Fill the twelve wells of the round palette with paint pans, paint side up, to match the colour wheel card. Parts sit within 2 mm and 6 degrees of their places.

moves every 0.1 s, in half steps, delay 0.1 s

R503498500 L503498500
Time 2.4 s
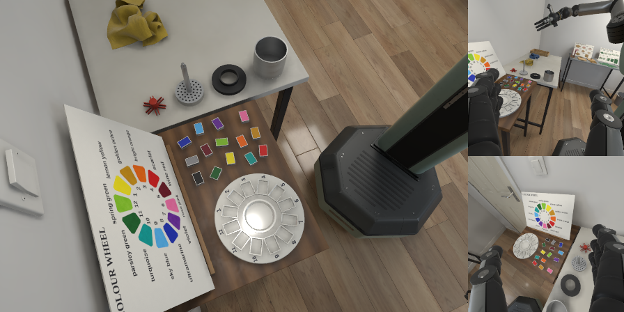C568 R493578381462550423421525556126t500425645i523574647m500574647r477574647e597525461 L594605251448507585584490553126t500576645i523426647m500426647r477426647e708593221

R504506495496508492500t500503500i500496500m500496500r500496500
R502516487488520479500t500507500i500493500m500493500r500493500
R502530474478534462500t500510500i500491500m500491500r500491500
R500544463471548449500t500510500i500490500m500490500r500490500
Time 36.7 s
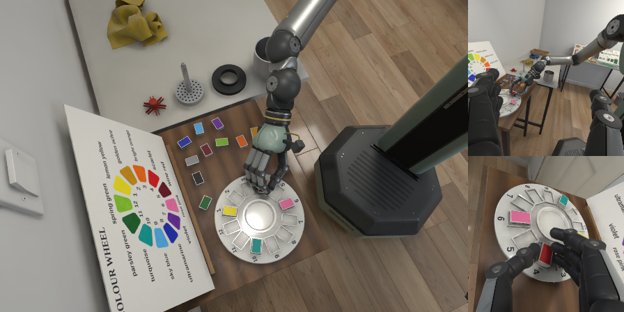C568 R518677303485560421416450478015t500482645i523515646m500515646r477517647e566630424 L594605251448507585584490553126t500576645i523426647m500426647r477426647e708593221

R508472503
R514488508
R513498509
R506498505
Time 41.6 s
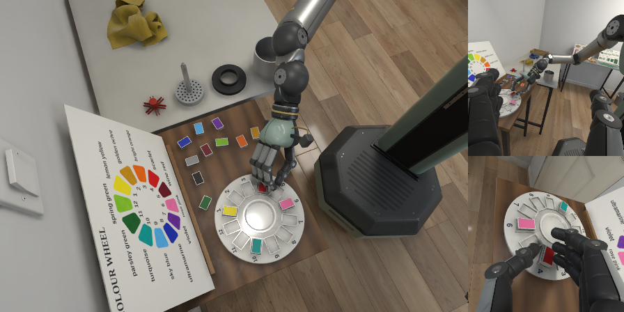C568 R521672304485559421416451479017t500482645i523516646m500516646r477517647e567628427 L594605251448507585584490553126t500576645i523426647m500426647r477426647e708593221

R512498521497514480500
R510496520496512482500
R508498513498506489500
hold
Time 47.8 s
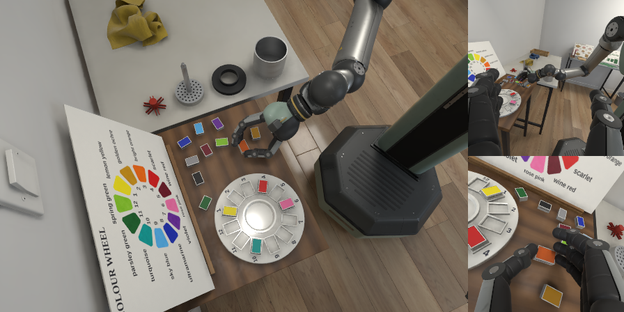C568 R506673324425560472443462573021t500479645i523518646m500518646r477519647e589645417 L594605251448507585584490553126t500576645i523426647m500426647r477426647e708593221

R511496407500502500500e467512399
R511504424499502502500e482508417
R508508449
R503504475
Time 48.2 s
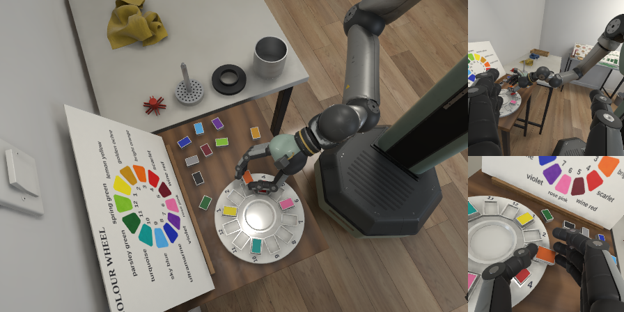C568 R507672304424559473444462574021t500479645i523518646m500518646r477519647e582648397 L594605251448507585584490553126t500576645i523426647m500426647r477426647e708593221

R502500494498500499500
hold
hold
R500510503
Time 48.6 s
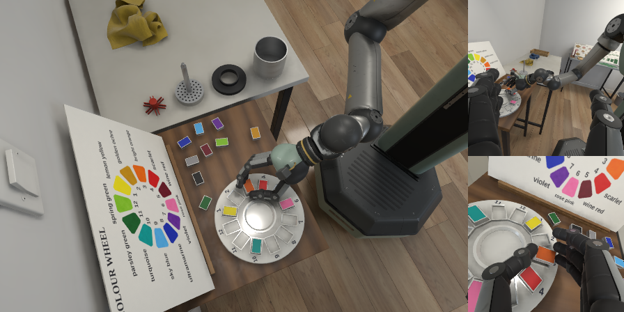C568 R508673300424559472444463574021t500479645i523518646m500518646r477519647e582648394 L594605251448507585584490553126t500576645i523426647m500426647r477426647e708593221

R500520503
R500520503
R499514502502500501500r500497500
R500508503t500501500r500499500
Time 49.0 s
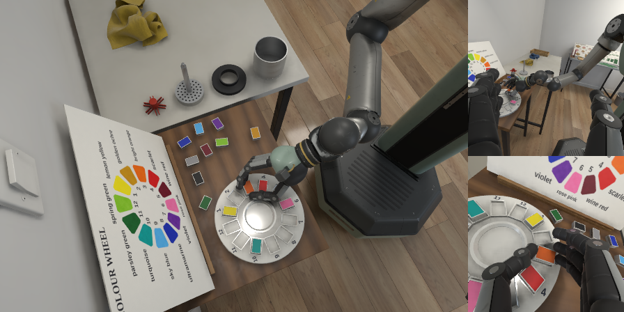C568 R508676300425559472444463574021t500479645i523518646m500518646r477519647e584649394 L594605251448507585584490553126t500576645i523426647m500426647r477426647e708593221

R502504501t500499500r500500499
Ri500501500m500501500r500501500
Rt500499500i500502500m500502500r500501500
Rt500498500r500501500
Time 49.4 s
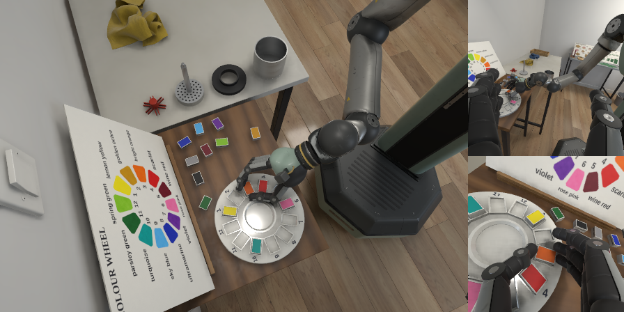C568 R508678300424559473444462574022t500478645i523518646m500518646r477520647e584649394 L594605251448507585584490553126t500576645i523426647m500426647r477426647e708593221

Rt500497500i500503500m500503500r500502500
R500496503
R500482503t500499500i500503500m500503500r500502500
R498468506
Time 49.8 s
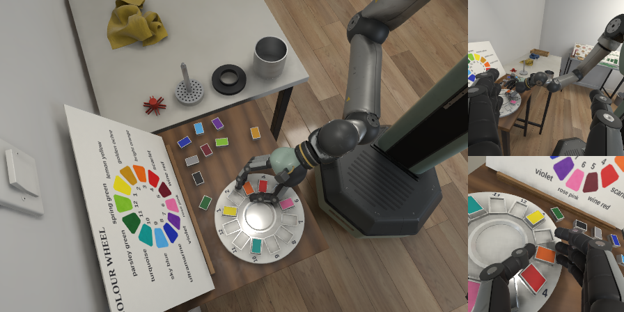C568 R508677300424559473444462574028t500476645i523522647m500522647r477522647e584649394 L594605251448507585584490553126t500576645i523426647m500426647r477426647e708593221

R485468517500498500500
R472476532500496500500t500499500i500502500m500502500r500501499e494494532
R458484546498494499500t500498500r500501499e505496548
R445486559498492499500
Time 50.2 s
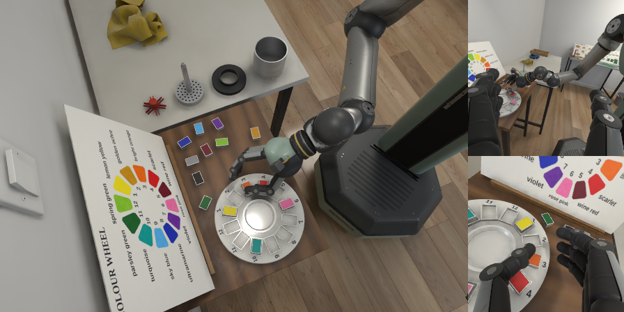C568 R503671305425559471442462572031t500475645i523524647m500524647r477523647e582648397 L594605251448507585584490553126t500576645i523426647m500426647r477426647e708593221

R441492563499492502500r500501500
R441500563499492502500
R443510560500492500500
R445516561500492500500e509498514
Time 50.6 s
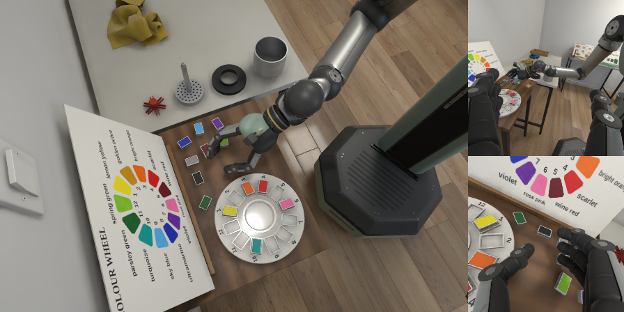C568 R490671318426559467439462570033t500474645i523525647m500525647r477524646e588648406 L594605251448507585584490553126t500576645i523426647m500426647r477426647e708593221

R458518546500492500500e498494513
R471516533
R484508518500498500500
R496502505
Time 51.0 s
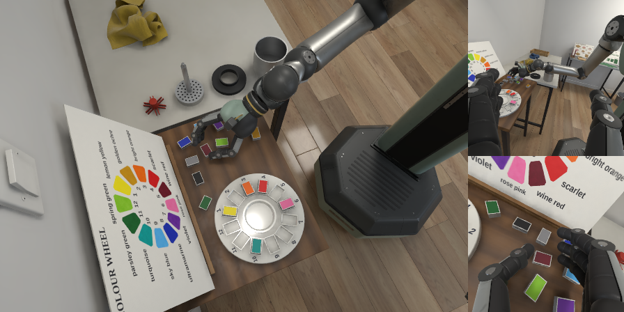C568 R482675328428559464436463567033t500474645i523525647m500525647r477524646e589648409 L594605251448507585584490553126t500576645i523426647m500426647r477426647e708593221

hold
hold
hold
hold
R502508501
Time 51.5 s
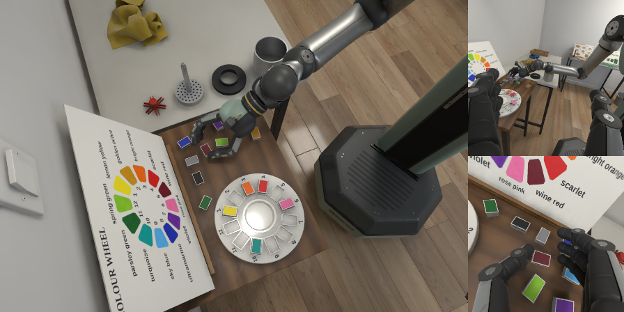C568 R482675328428559464436463567033t500474645i523525647m500525647r477524646e589648409 L594605251448507585584490553126t500576645i523426647m500426647r477426647e708593221

R502520501
R502526501
R502524501t500502500i500498500m500498500r500499500
R502518501t500505500i500495500m500495500r500496500
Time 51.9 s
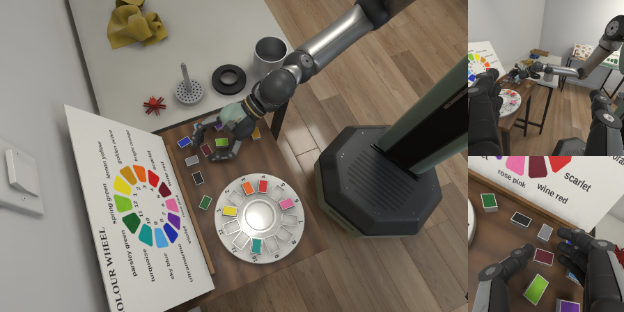C568 R482679328428559464436463567033t500474645i523525647m500525647r477524646e590648409 L594605251448507585584490553126t500576645i523426647m500426647r477426647e708593221

R500508503
Rt500505500i500495500m500495500r500496500
R502500501t500502500i500499500m500499500r500499500
Rt500503499i500498500m500498500r500499500
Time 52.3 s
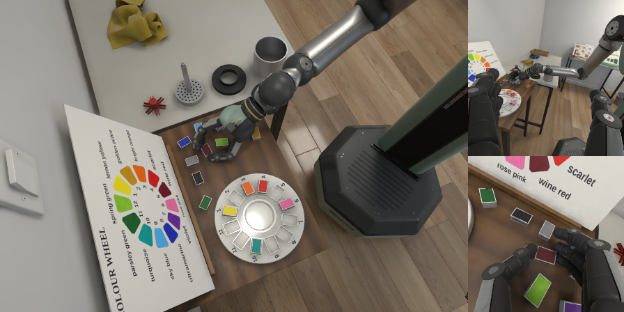C568 R482681328428559464436462567023t500478645i523519647m500519647r477521646e590648409 L594605251448507585584490553126t500576645i523426647m500426647r477426647e708593221

hold
R502496501t500503499r500497499
R502480501
R502466501502498501500
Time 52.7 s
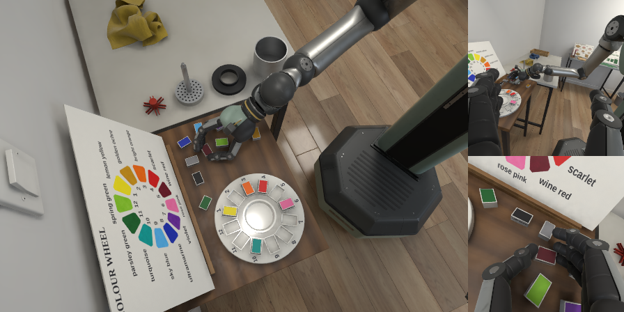C568 R482681328428559464436462567021t500480644i523518647m500518647r477521646e590648409 L594605251448507585584490553126t500576645i523426647m500426647r477426647e708593221

R508468499502490501500
R516480492500480500500
R523484489498472499500e493494517
R527484487500466500500
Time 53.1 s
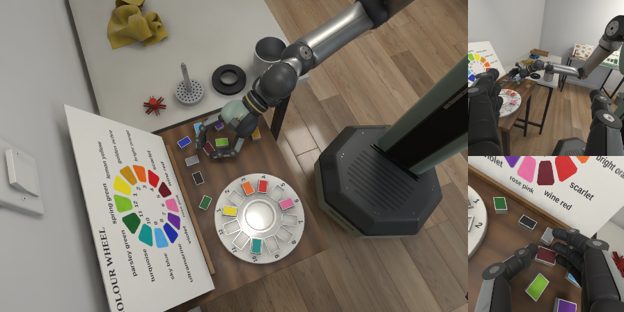C568 R484675326432559457429462559020t500480644i523518647m500518647r477520646e590648410 L594605251448507585584490553126t500576645i523426647m500426647r477426647e708593221

R529486487500464500500
R531488485498462499500
R529488487498462499500
R528488486500464500500
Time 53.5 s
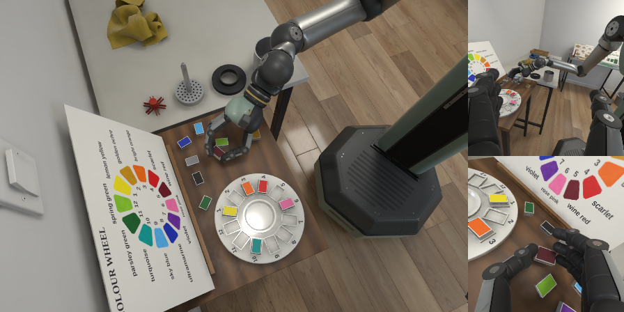C568 R491672322446559440416462539020t500480644i523518647m500518647r477520646e587645415 L594605251448507585584490553126t500576645i523426647m500426647r477426647e708593221

R528490486500464500500
R528492486500462500500
R528492486500462500500
R527492483500462500500
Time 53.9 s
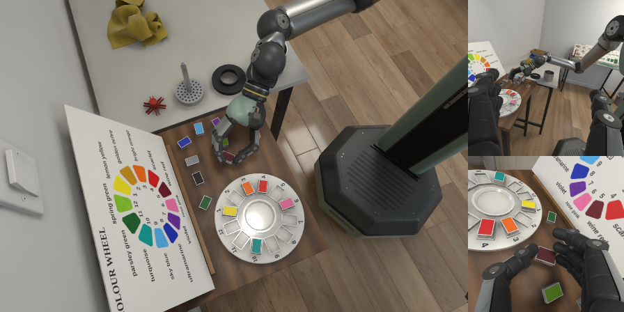C568 R497671318465559427408462514020t500480644i523518647m500518647r477520646e580641418 L594605251448507585584490553126t500576645i523426647m500426647r477426647e708593221

R526494485500464497500
R528494486501462498500
R529494484500462500500
R527494483500464500500
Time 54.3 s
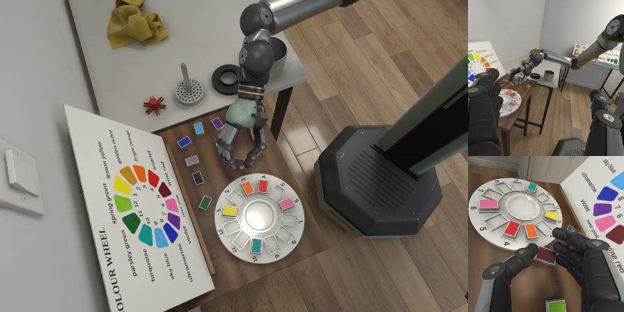C568 R503670314487559420408463487020t500480644i523518647m500518647r477520646e570636417 L594605251448507585584490553126t500576645i523426647m500426647r477426647e708593221

R526496485500464500500
R526496485500462500500
R529498484500462500500e445458480
R527498483500464500500e441448486
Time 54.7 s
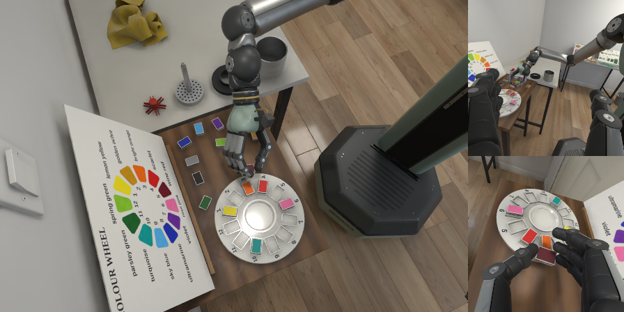C568 R509669310510559420415463463020t500480644i523518647m500518647r477520646e561631413 L594605251448507585584490553126t500576645i523426647m500426647r477426647e708593221

R527500483500464500500e439446478
R527500483501462498500e443446463
R526502485501464498500e447450454
R526502485500464500500e453452446
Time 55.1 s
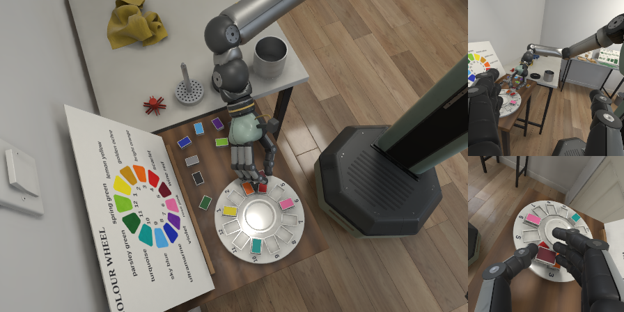C568 R516669306532558425429463440020t500480644i523518647m500518647r477520646e548619409 L594605251448507585584490553126t500576645i523426647m500426647r477426647e708593221

R529504484500464500500e455452437
R529504481500462500500e462452423
R529506481500462500500e465452410
R529506481502464501500e472452403
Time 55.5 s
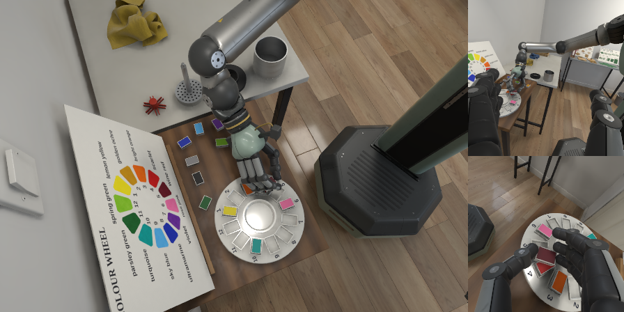C568 R522671302552558437448463423020t500480644i523518647m500518647r477520646e539609396 L594605251448507585584490553126t500576645i523426647m500426647r477426647e708593221

R522506487502472501500e482458410
R516506492502480501500e492468427
Re494482454
R507500500500496500500
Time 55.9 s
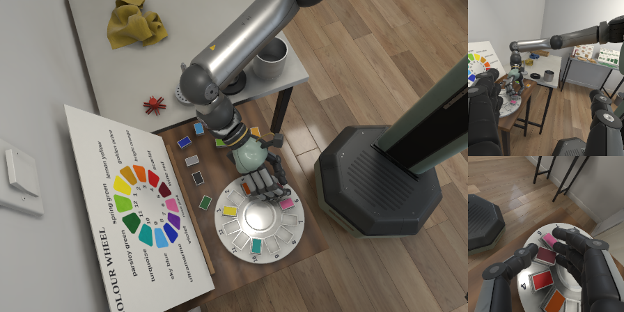C568 R526672299563558448464463415020t500480644i523518647m500518647r477520646e534600380 L594605251448507585584490553126t500576645i523426647m500426647r477426647e708593221

R506498502
hold
R503500502
R504510501502500501500
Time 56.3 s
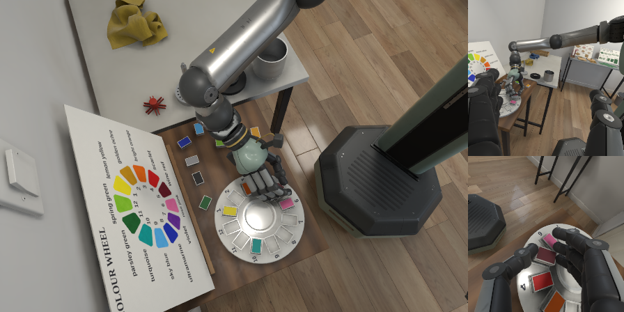C568 R526672299563558448464463414020t500480644i523518647m500518647r477520646e534600377 L594605251448507585584490553126t500576645i523426647m500426647r477426647e708593221

R506518499
R506516499502502501500e499500492
R504512501t500501500e498498496
R503506502r500499500e498498493
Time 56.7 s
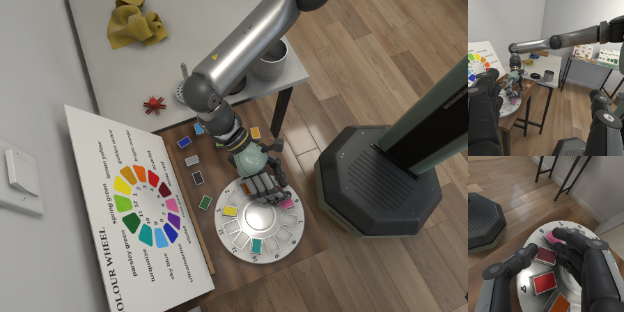C568 R526676298563559449464464414020t500480644i523518647m500518647r477520646e535600376 L594605251448507585584490553126t500576645i523426647m500426647r477426647e708593221

R503504502500500500500t500499500r500501500e498496489
Ri500501500m500501500
Rt500499500i500502500m500502500r500501500
Rt500499500r500502500
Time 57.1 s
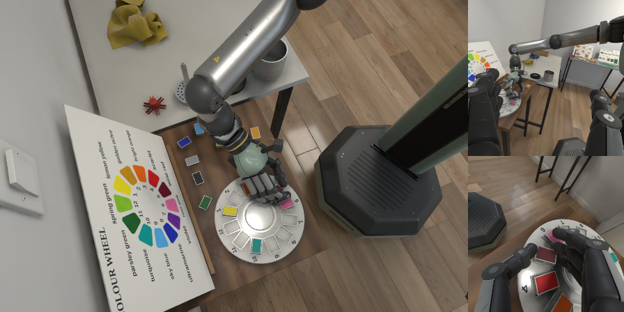C568 R526677299563559449464464414022t500478645i523518647m500518647r477521646e534599376 L594605251448507585584490553126t500576645i523426647m500426647r477426647e708593221

Rt500498500i500503500m500503500r500503500
R503498502r500501500
Rt500498499
hold
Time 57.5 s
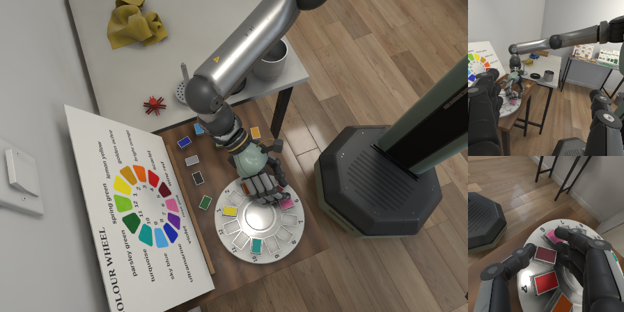C568 R526677298563559449464464414027t500476645i523521647m500521647r477523646e534600376 L594605251448507585584490553126t500576645i523426647m500426647r477426647e708593221

R506498502t500499500i500502500m500502500
hold
hold
hold
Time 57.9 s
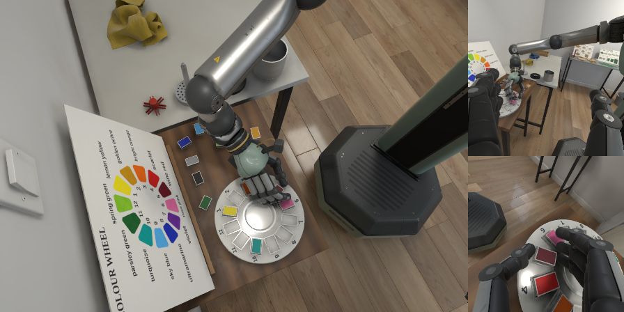C568 R527677298563559449464464414030t500475645i523523647m500523647r477523646e534600377 L594605251448507585584490553126t500576645i523426647m500426647r477426647e708593221

R503482502
R501466506500502500500e488482523
R491466516500508500500e490480547
R480476530498518499500t500499500i500502500m500502500r500502500e493490567
R468482544498526499500
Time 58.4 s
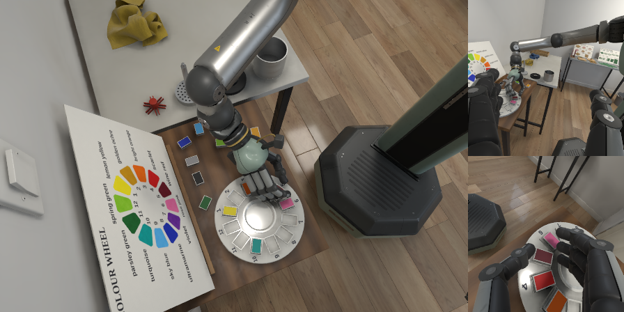C568 R525672300561559447462464415030t500475645i523523647m500523647r477523646e533597384 L594605251448507585584490553126t500576645i523426647m500426647r477426647e708593221

R458484551498532499500i500501500m500501500
R455488554497534500500
R453490555499534502500
R454494553500534500500
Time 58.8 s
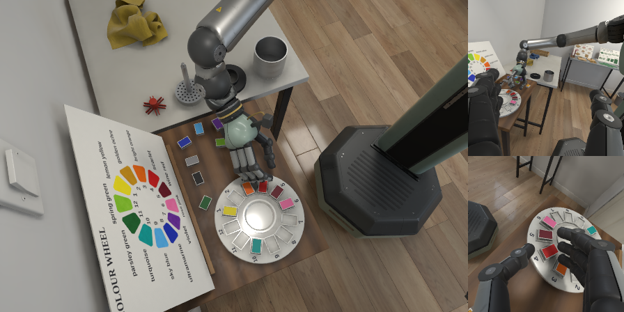C568 R516669310548559434443463426032t500474645i523525647m500525647r477525646e535597404 L594605251448507585584490553126t500576645i523426647m500426647r477426647e708593221

R454498553498534499500
R455504551497534500500
R455508551497534500500
R455512554499534502500
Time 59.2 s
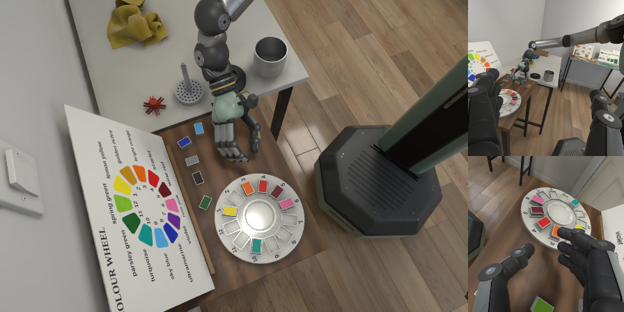C568 R505669321530558424427463443033t500474645i523525647m500525647r477525646e540597420 L594605251448507585584490553126t500576645i523426647m500426647r477426647e708593221

R458514551499532502500
R465516541499528502500
R474516528499520502500
R487510515499510502500
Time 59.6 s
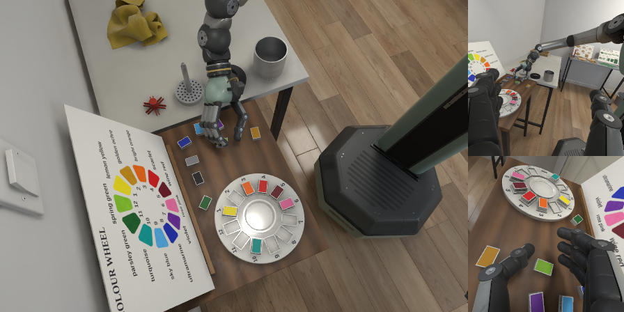C568 R495673332510558419415462462033t500474645i523525647m500525647r477525646e545595431 L594605251448507585584490553126t500576645i523426647m500426647r477426647e708593221

hold
hold
R506496499500500500500
R504496501
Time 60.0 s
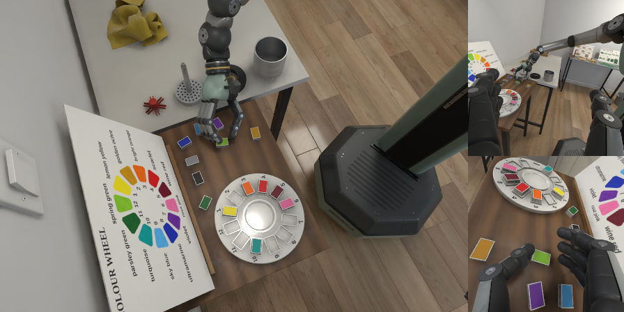C568 R492674334506558419414462466033t500474645i523525647m500525647r477525646e546596432 L594605251448507585584490553126t500576645i523426647m500426647r477426647e708593221

R503500502
R503510500
R505518496
R504522498
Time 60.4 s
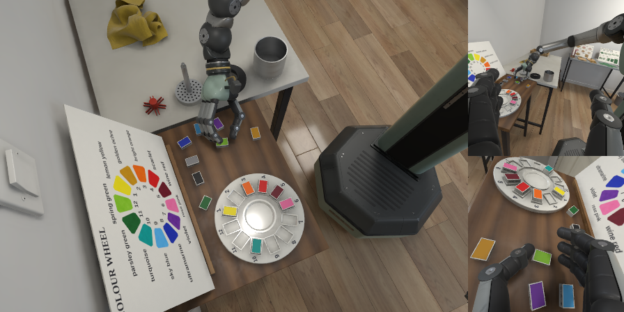C568 R493675334506558419414462466033t500474645i523525647m500525647r477525646e546596431 L594605251448507585584490553126t500576645i523426647m500426647r477426647e708593221

R502524501t500501500i500498500m500498500r500499500
R503516500t500504500i500495500m500495500r500495500
R503508500i500495500m500495500
Rt500504500i500495500m500495500r500495500
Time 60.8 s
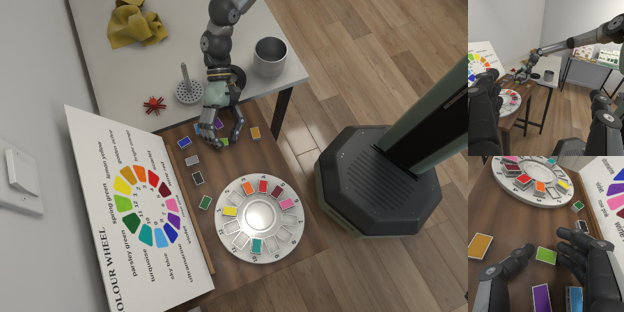C568 R493680333507558418414462466030t500475645i523523647m500523647r477524646e546599429 L594605251448507585584490553126t500576645i523426647m500426647r477426647e708593221

Rt500501500i500499500m500499500r500499500
Rt500503499i500498499m500498499r500499499
hold
Rr500498500
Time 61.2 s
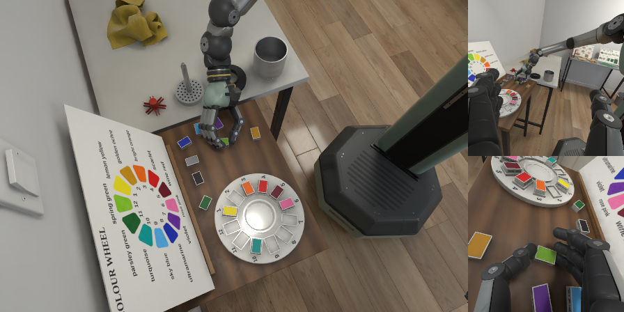C568 R493681333506558419414462466023t500478645i523519647m500519647r477520646e546600429 L594605251448507585584490553126t500576645i523426647m500426647r477426647e708593221

Rt500502500
hold
R503496500
hold
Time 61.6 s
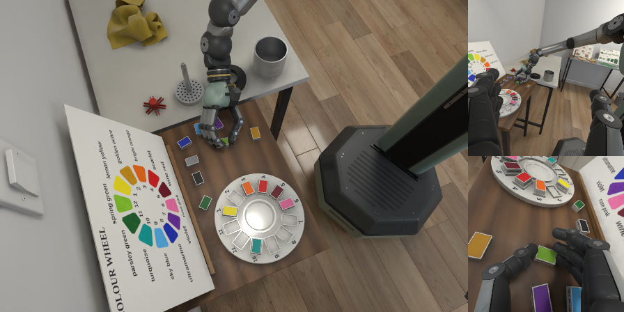C568 R493681333506558419414462466021t500479644i523518646m500518646r477521647e546600429 L594605251448507585584490553126t500576645i523426647m500426647r477426647e708593221

Ri500499500m500499500r500497499
hold
hold
R502480501
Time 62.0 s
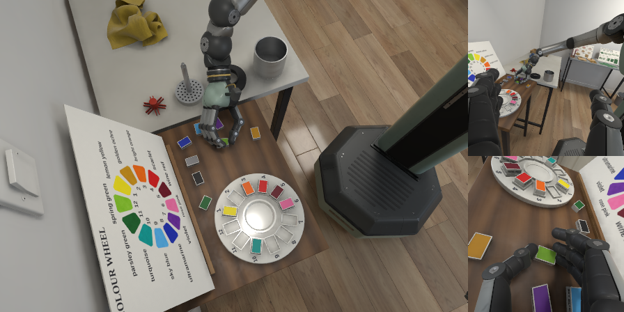C568 R493680333507558419414462466020t500479645i523517646m500517646r477520647e546599429 L594605251448507585584490553126t500576645i523426647m500426647r477426647e708593221

R502464497
R504462478500496500500
R508468452500492500500e484502471
R510470425500490500500e477510451
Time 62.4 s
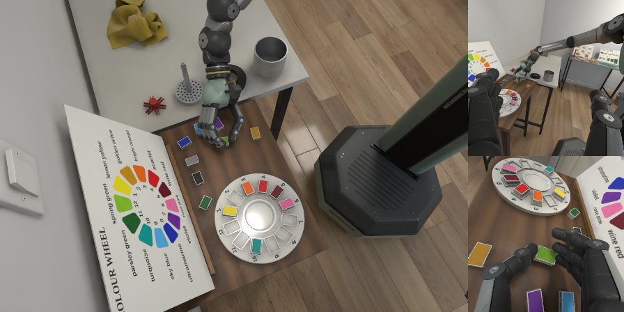C568 R493674330508558419415462465020t500479645i523517646m500517646r477520647e545597430 L594605252448507585584490553126t500576645i523426647m500426647r477426647e708593221

R512472409500488500500e473516435
R512476402500486500500
R513482401500486500500
R513488401502486501500
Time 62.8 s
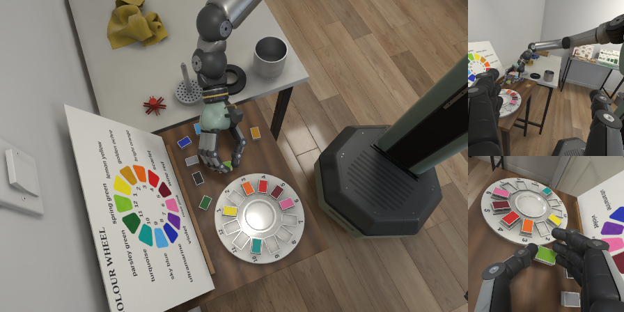C568 R495669310516557420418462457020t500479645i523517646m500517646r477520647e540600417 L594605251448507585584490553126t500576645i523426647m500426647r477426647e708593221

R513496401502486501500
R513502401499486502500
R514510403499486502500
R511514424500490500500
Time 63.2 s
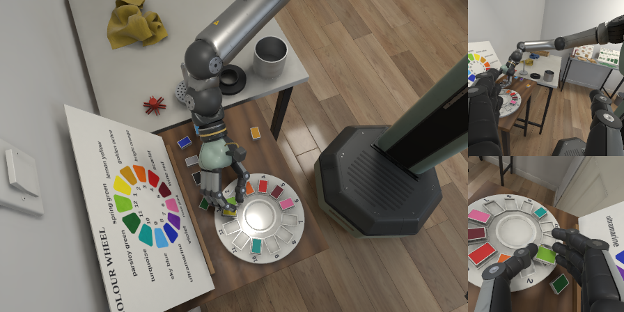C568 R498670288525557422424462448020t500479645i523517646m500517646r477520647e535603395 L594605251448507585584490553126t500576645i523426647m500426647r477426647e708593221

R508512449500494500500
R503506475
R504500495
hold
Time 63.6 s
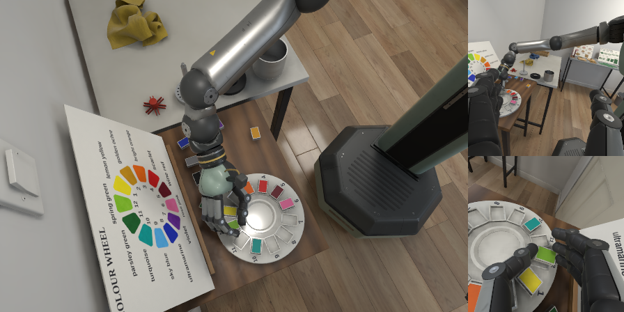C568 R499672277528557423426462445020t500479645i523517646m500517646r477520647e535602377 L594605251448507585584490553126t500576645i523426647m500426647r477426647e708593221

hold
hold
hold
R502510501500498500500
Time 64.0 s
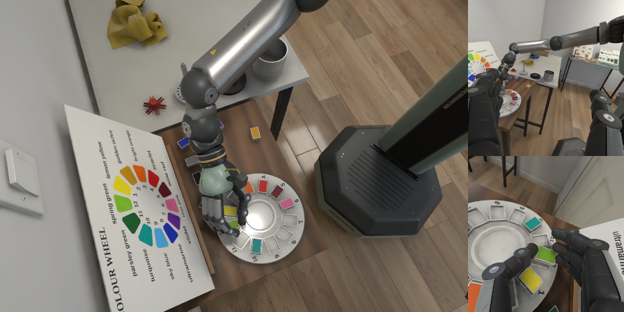C568 R499673278528557423426462445020t500479645i523517646m500517646r477520647e535602378 L594605251448507585584490553126t500576645i523426647m500426647r477426647e708593221

R502518504
R503516502
R503512502r500498499
R503508502t500501500r500499500
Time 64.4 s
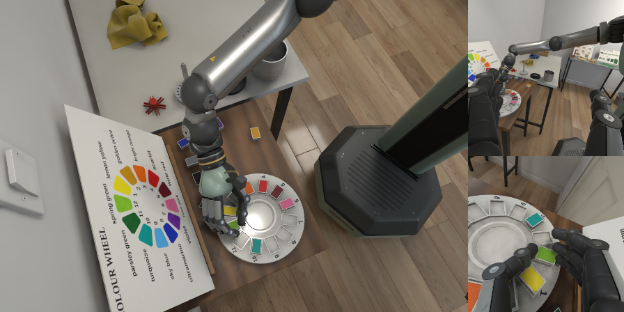C568 R499676278529557423426462444020t500479645i523517646m500517646r477520647e536602375 L594605251448507585584490553126t500576645i523426647m500426647r477426647e708593221

R502504501t500499500r500501500
Ri500501500m500501500
Rt500499500i500502500m500502500r500501500
Rt500499500r500502500
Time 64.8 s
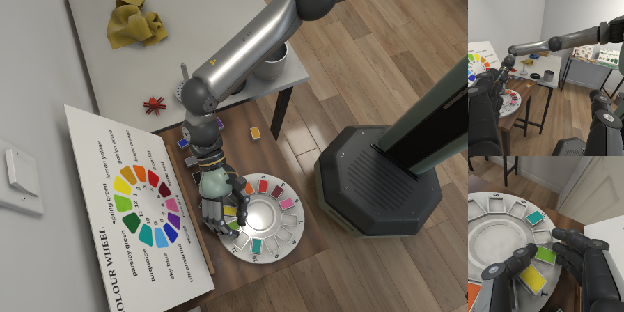C568 R499677278529557423426462444022t500478645i523517646m500517646r477521647e536603373 L594605251448507585584490553126t500576645i523426647m500426647r477426647e708593221

Rt500498500i500503500m500503500r500502500
Rt500497500
hold
R505498504t500499500i500502500m500502500
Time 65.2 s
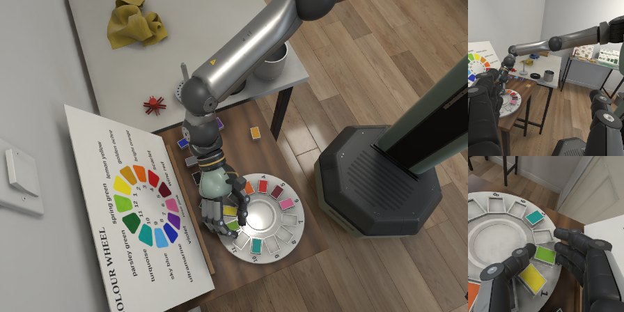C568 R499678278529557423426462444027t500476645i523520646m500520646r477523647e536603373 L594605251448507585584490553126t500576645i523426647m500426647r477426647e708593221

hold
hold
hold
R503480502
R504466505
